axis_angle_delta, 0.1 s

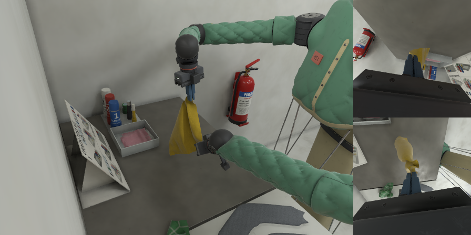R 679 -43 358, -14 0 -99, -88 -45 12, 2. L 640 68 176, 4 -70 -72, 99 13 -8, 2. Base. Camera 915 818 838, -17 -82 -55, -98 18 3

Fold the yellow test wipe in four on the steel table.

right position: -0.5 -1.4 -0.3; rotation: 0.19 0.26 0.95 9.0; gripper: 0.0
left position: -1.1 0.2 1.2; rotation: 0.90 0.42 0.15 4.6; gripper: 0.1
base: 0.0 0.0 0.0
